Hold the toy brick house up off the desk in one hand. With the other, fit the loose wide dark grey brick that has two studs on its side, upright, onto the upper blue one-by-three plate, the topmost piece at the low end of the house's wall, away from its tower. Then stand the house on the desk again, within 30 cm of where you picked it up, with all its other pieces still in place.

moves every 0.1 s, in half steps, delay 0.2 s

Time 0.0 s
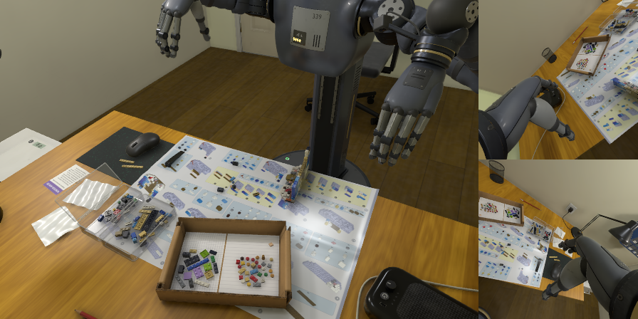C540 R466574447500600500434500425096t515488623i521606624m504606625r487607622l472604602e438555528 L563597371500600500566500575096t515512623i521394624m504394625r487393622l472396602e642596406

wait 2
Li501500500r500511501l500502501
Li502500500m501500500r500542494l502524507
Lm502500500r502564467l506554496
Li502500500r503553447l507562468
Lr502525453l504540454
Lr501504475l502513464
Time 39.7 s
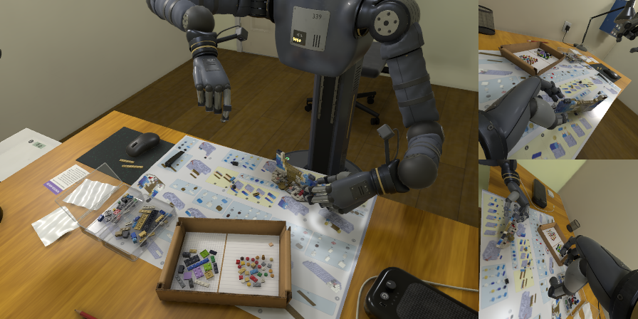C540 R481607416490598483534487407035t515512611i515582613m507543574r490540566l479539560e439565517 L536645390446554565577501563033t515477625i524429626m507429625r490459566l478461560e622648436

L521466473
L529450461
L537434454
L538424453
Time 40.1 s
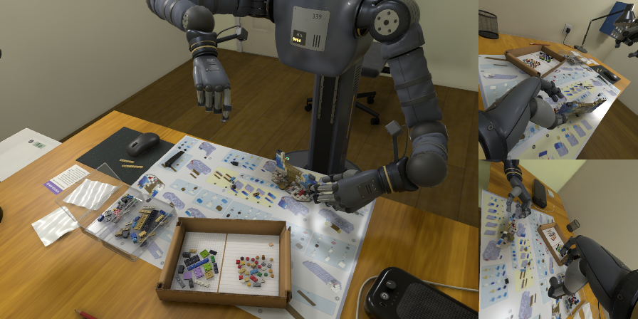C540 R481607416490598483534487407035t515512611i515582613m507543574r490540566l479539560e439565517 L540638385446554565577501563033t515477625i524429626m507429625r490460566l478461560e623644431

L531436462
L515468481
hold
hold
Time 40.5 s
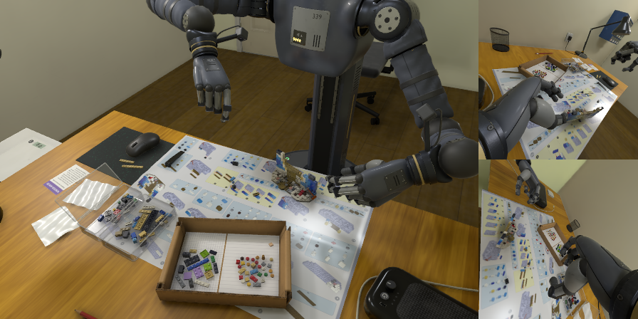C540 R481607416490598483534487407035t515512611i515582613m507543574r490540566l479539560e439565517 L546626377446554565577501563033t515477625i524429626m507429625r490460566l478461560e625638423

hold
hold
hold
hold
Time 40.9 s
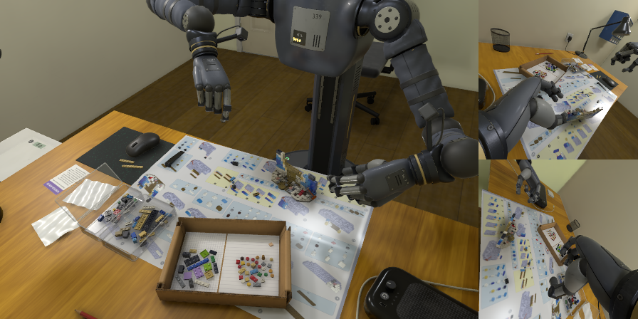C540 R481607416490598483534487407035t515512611i515582613m507543574r490540566l479539560e439565517 L546626377446554565577501563033t515477625i524429626m507429625r490460566l478461560e625638423

hold
hold
hold
hold
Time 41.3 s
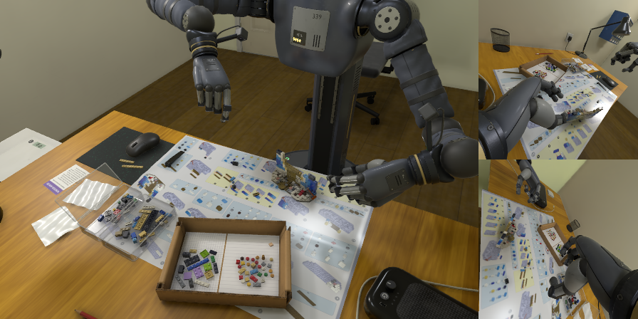C540 R481607416490598483534487407035t515512611i515582613m507543574r490540566l479539560e439565517 L546626377446554565577501563033t515477625i524429626m507429625r490460566l478461560e625638423

done
